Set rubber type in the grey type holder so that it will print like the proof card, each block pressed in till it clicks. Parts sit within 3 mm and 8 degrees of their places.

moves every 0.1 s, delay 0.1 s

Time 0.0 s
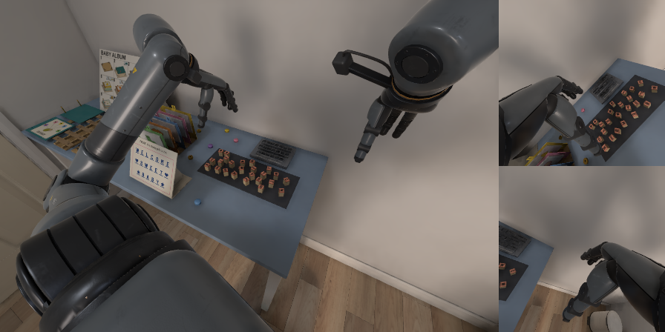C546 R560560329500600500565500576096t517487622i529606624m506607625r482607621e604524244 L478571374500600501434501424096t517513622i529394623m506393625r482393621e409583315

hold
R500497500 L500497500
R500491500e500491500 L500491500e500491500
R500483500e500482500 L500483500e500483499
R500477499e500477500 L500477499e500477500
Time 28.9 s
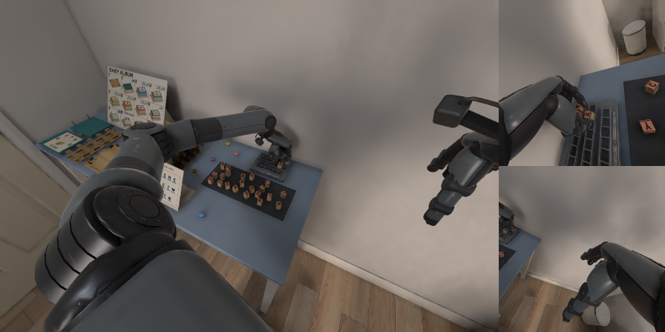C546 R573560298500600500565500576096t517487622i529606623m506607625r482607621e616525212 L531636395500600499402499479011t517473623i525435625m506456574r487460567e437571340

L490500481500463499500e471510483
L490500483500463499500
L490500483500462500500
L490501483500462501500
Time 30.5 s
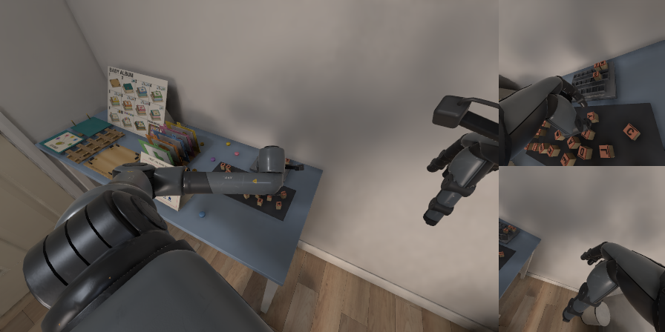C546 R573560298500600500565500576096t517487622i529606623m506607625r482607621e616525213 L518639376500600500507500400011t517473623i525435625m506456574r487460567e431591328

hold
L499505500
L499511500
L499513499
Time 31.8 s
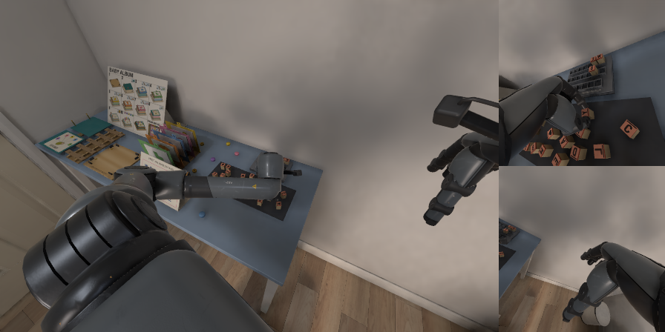C546 R573560298500600500565500576096t517487622i529606623m506607625r482607621e616525213 L518645375500600500507500400002t516467623i525441624m506456573r487460565e431592327

L500476500t505477491m500500497r500500497
L500475501500502500500t506479492i498522490m500500497r500500497
L500481505500510500500t507480493i498521491m500500497r500500497
L499490508499519500500t507482494i498519492m500500497r500500497e483479503
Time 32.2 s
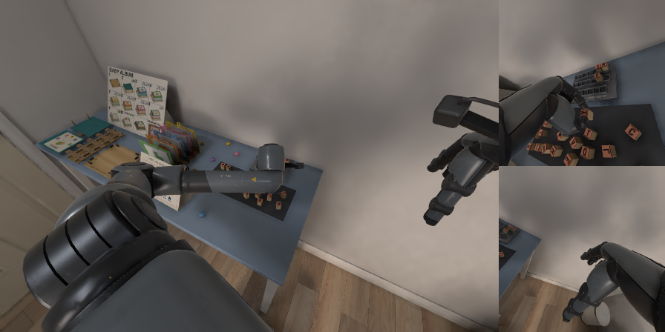C546 R573560298500600500565500576096t517487622i529606623m506607625r482607621e616525213 L518635376500600500504500400000t513465622i525442624m506456569r487460561e429588329

L497496512499528499500t507484495i499517493m500500497
L497499515500535499500t507486496i499515494m500500497r500499498
L497499517500538499500t506487497i499513495m500500497
L497499517500538499500t505488496i499512495m500499498r500499499
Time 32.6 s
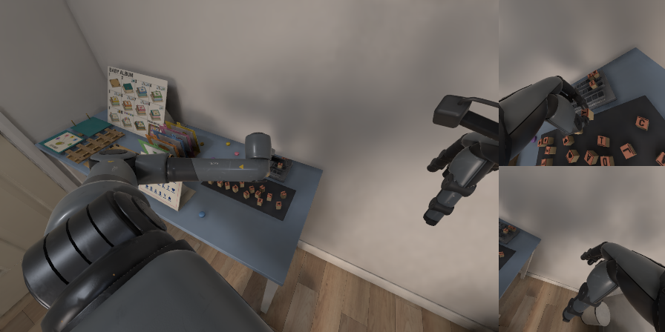C546 R573560298500600500565500576096t517487622i529606623m506607625r482607621e616526213 L517634381499600500460500408002t516467623i525441624m506456565r487459558e421577329

L497499517500539499500t504489497i499511496r500499499
L498499517500539499500t503490497i499510496r500499499
L498499517500536499500t503489497i499511496r500499499e507473512
L497499517500534499500
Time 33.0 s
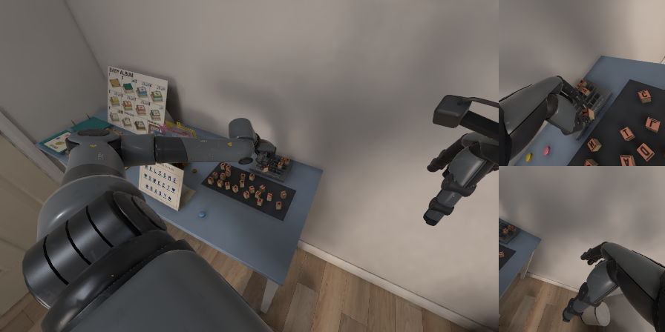C546 R573560298500600500565500576096t517487622i529606623m506607625r482607621e616525213 L516634388499600500416499445003t517467623i525441624m506455564r487458557e420565333

L498499516500533499500t503488496
L499500514500534499500
L499500513500533500500
L499502511499528500500i499513495
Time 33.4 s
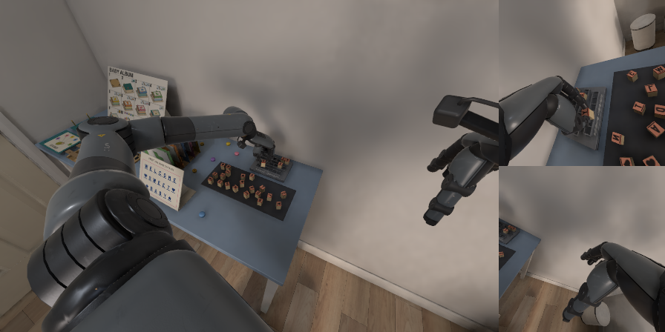C546 R573560298500600500565500576096t517487622i529606623m506607625r482607621e616525213 L515634395500600500400500492003t517467623i525441624m506455564r486458556e429567337

L500504509499519500500t503487496
L500505508500509500500i499514494
L499505505t503486496
L499503502
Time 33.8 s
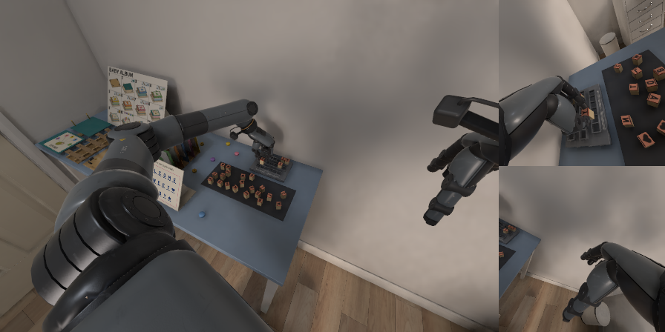C546 R573560298500600500565500576096t517487622i529606623m506607625r482607621e616525212 L515636399500600500401500516002t516467623i525441624m506455564r486458556e436571340

L499501501t504485495
Li499514494
hold
hold
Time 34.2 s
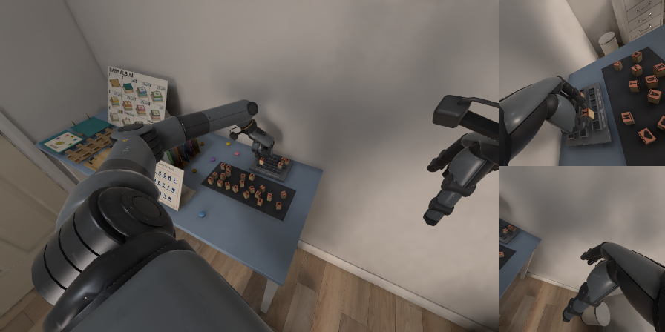C546 R573560298500600500565500576096t517487622i529606623m506607625r482607621e616525213 L515636399500600500401500516002t516467623i525441624m506455564r486458556e436572340

L501500499500499499500
L503500498500498499500
L502502499501498499500
L500504500t504484495i499515494
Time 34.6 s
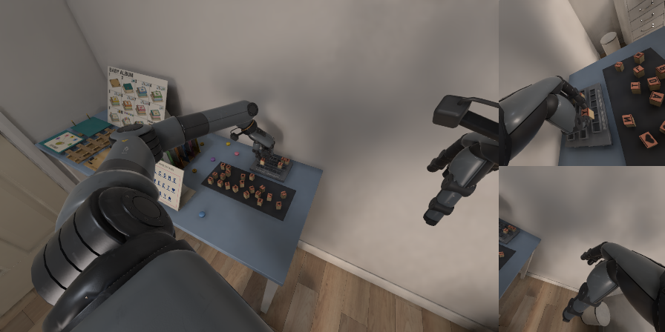C546 R573560298500600500565500576096t517487622i529606623m506607625r482607621e616525213 L516637399501600500401501514002t516467623i525441624m506455564r486458556e435572339

L500508500
L501511500
L500512500t504485495
L500510500
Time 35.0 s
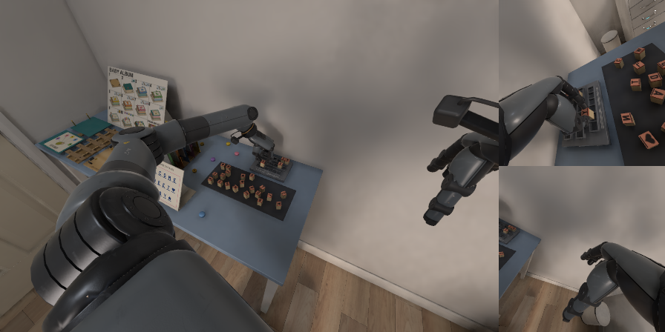C546 R573560298500600500565500576096t517487622i529606623m506607625r482607621e616525213 L516641399501600500401501514002t516467623i525441624m506455564r486458556e436574339

L500508499
L500506499
L500504500
hold
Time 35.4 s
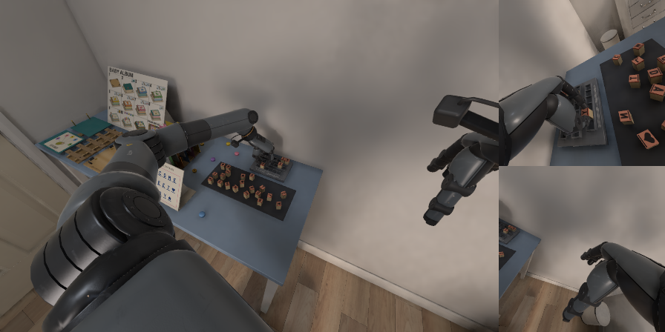C546 R573560298500600500565500576096t517487622i529606623m506607625r482607621e616525213 L516643399501600501401501514002t516467623i525441624m506455564r486458556e437575339

hold
hold
Lt502493498i500507497
Lt499500500i500501500
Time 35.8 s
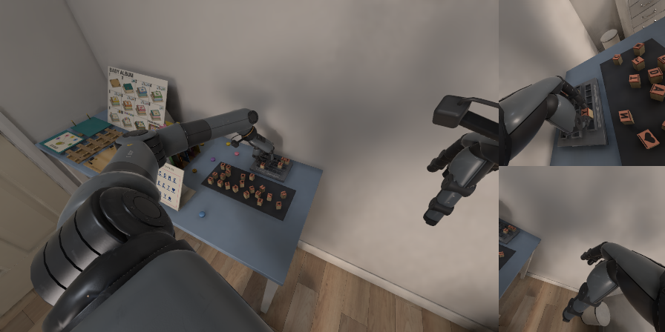C546 R573560298500600500565500576096t517487622i529606623m506607625r482607621e616526213 L516643399501600501401501514003t516467623i525441624m506455564r486458556e437575339

Lt500501500i500499500
Lt500501500i500498500
Lt501502500i500498500
L500500500t500502500i500498500
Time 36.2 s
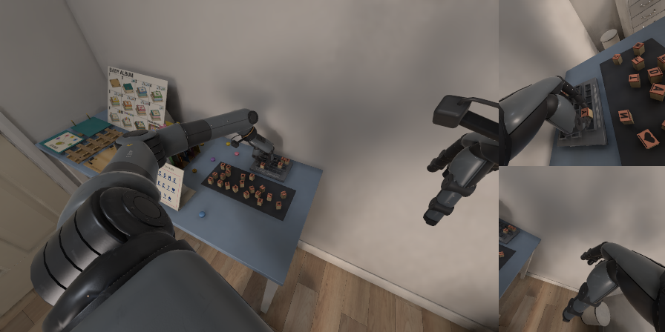C546 R573560298500600500565500576096t517487622i529606623m506607625r482607621e616525213 L516644399501600500401501514006t516469623i525439624m506455564r486458556e437575339

Lt500502500i500498500
Lt500502500i500498500m500501503r500501503
Li500498500m500500506r500502506
Lt500502500i500498500m500500506r500502507
L500499500m500500506r500501506
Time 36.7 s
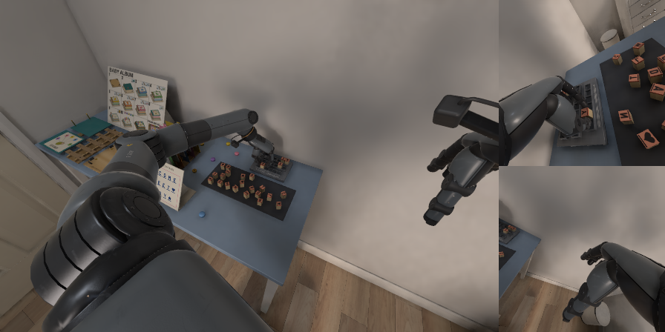C546 R573560298500600500565500576096t517487622i529606623m506607625r482607621e616525213 L516644399501600501401501514009t516472623i525436624m506455568r487459561e437575339

L500498500t501501501i500499501m500501505r500500504
L500496500m500501504r500500503
L500493500
L500488500
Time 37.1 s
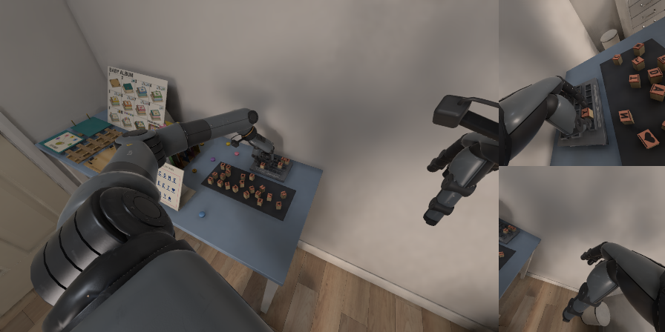C546 R573560298500600500565500576096t517487622i529606623m506607625r482607621e616525213 L516643399501600501401501514011t517473624i525434625m506456574r487460566e436575339

L500482500m500500501
L502483491500497500500
L506491475500493500500e478484494
L509498458500488501500e471480490
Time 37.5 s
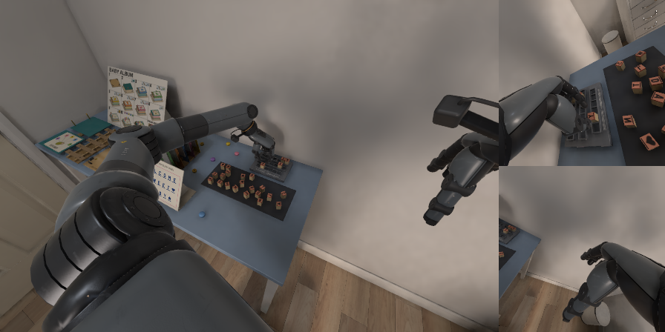C546 R573560298500600500565500576096t517487622i529606623m506607625r482607621e616526212 L517636396501600501401501510011t517473624i525435625m506456575r487460567e431570338

L513500445499483501500
L515501436499481500500
L516501432499480500500
L517501437499482500500
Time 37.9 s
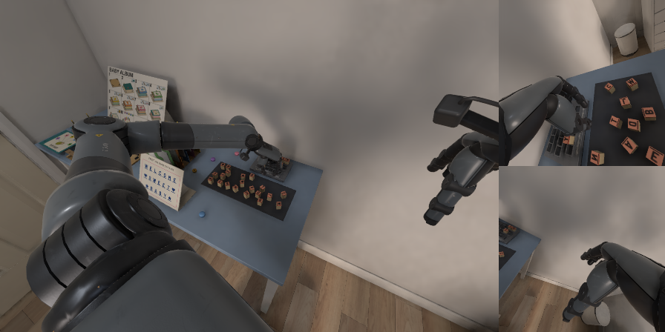C546 R573560298500600500565500576096t517487622i529606623m506607625r482607621e616525213 L522636372499600501401499485011t517473624i525435625m506456575r487460567e420562333

L514503449499486499500
L510505465500490499500
L505507481
L502506492
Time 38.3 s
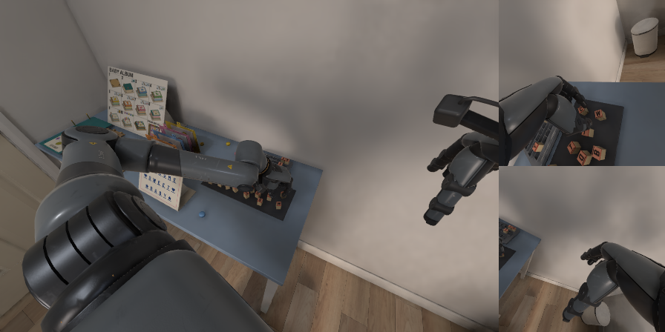C546 R573560298500600500565500576096t517487622i529606623m506607625r482607621e616525213 L527638352500600500406500467011t517473624i525435625m506456575r487460567e418569330

L501504498
hold
L500501500
hold
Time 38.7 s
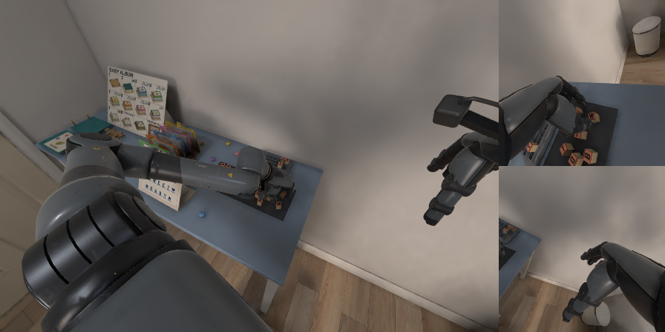C546 R573560298500600500565500576096t517487622i529606623m506607625r482607621e616525213 L527639351500600500406500467011t517473624i525435625m506456575r487460567e418570329

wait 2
L500506500
L500512500500501500500
L500514500
L500512499t500496500i500504500
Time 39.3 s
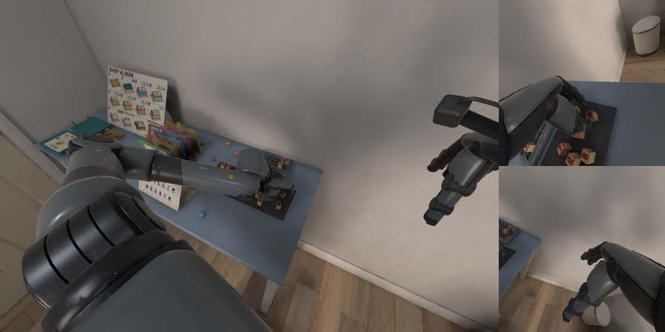C546 R573560298500600500565500576096t517487622i529606623m506607625r482607621e616525213 L527643351500600500405500467011t517473624i525435625m506456575r487460567e418573329

L500508499t500494500i500506500
L501504500t500498499i500503499
Lt500491498i499509497m500500499r500500499
L500500500t501487496i499512495m500500497r500500497
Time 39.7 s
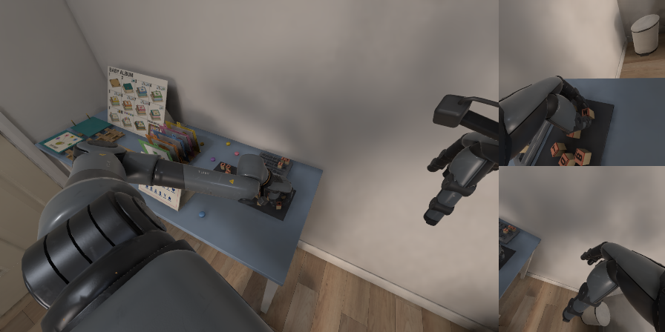C546 R573560298500600500565500576096t517487622i529606623m506607625r482607621e616525213 L528646351500600500405500467005t517469624i525439625m506456575r487460567e419575328

Lt502482495i499516494
L500497500t503480493i498519492m500500497r500500497
L500490500m500500497r500500497
L500483500t504483494i499517493m500500497r500500497
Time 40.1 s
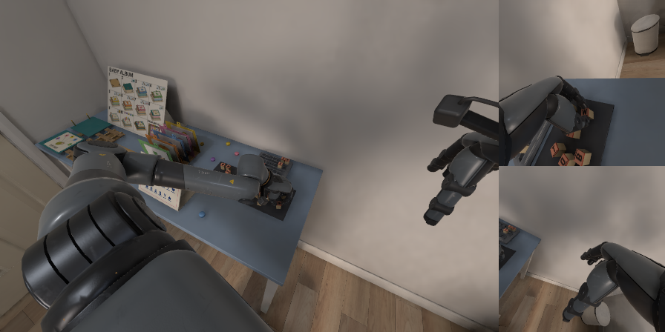C546 R573560298500600500565500576096t517487622i529606623m506607625r482607621e616525213 L528645351500600500405500467001t515466623i525441624m506456571r487460563e418574329

L500478500t505485495i499515494m500500497r500500497
L500475502500499500500t505486496i499514495m500500497r500500497
L500480513500492500500t505487496i499513495m500500497
L501489527500483500500t504488496m500500497r500499498
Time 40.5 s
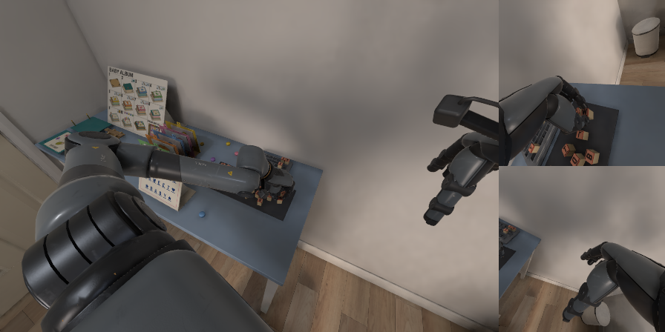C546 R573560298500600500565500576096t517487622i529606623m506607625r482607621e616525213 L528635352500600500406501466001t515466623i525441624m506456567r487460559e418568330

L501495540499474501500t504489497i499512496m500500497
L501498548500469501500t504490497i499511496m500499498r500499499
L501501552501467500500m500499498r500499499
L502501552501466500500t503490497r500499499
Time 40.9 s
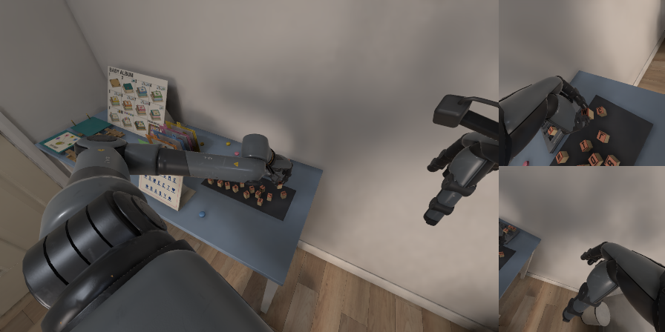C546 R573560298500600500565500576096t517487622i529606623m506607625r482607621e616525213 L528633370500600499427500432002t516466623i525440625m506456564r487459558e424577331

L501500552501465501500i499510496r500499499
L501500551501466501500i499510497
L501502543501472500500
L501504533501479500500
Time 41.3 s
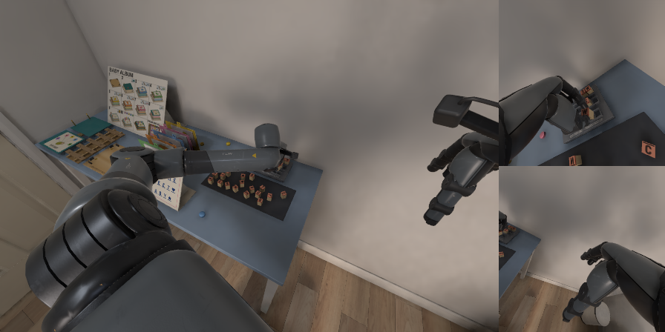C546 R573560298500600500565500576096t517487622i529606623m506607625r482607621e616525213 L529633392500600499469499405002t517467623i525440625m506455563r486457557e437585335

L501506521501488501500
L500506512t503492498
L500504505i499509497
L500502501t502493498i499508497
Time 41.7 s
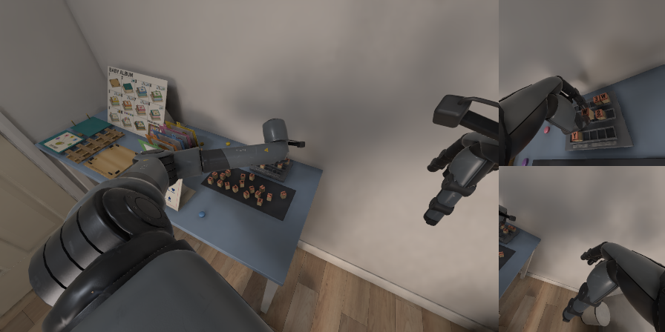C546 R573560298500600500565500576096t517487622i529606623m506607625r482607621e616525213 L529636401500600499484499401003t517467623i525440625m506455563r486457557e443587336

Lt502493498
Li500507497
hold
Lt502491498i499509497
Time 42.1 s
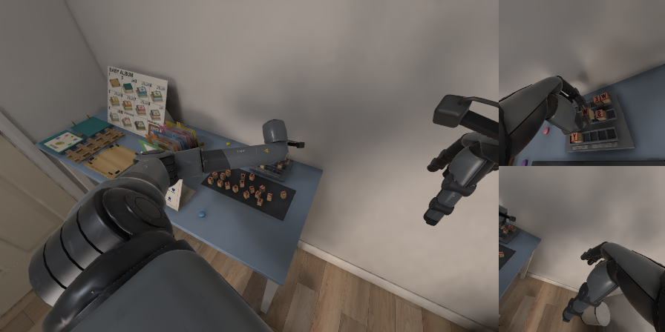C546 R573560298500600500565500576096t517487622i529606623m506607625r482607621e616525213 L529636401500600500484500401003t517467623i525440624m506455563r486457557e443587336

Lt502488497i499512496
Lt503486496i499514495
Li499513495
L499501500501500498500t503488497i499512496
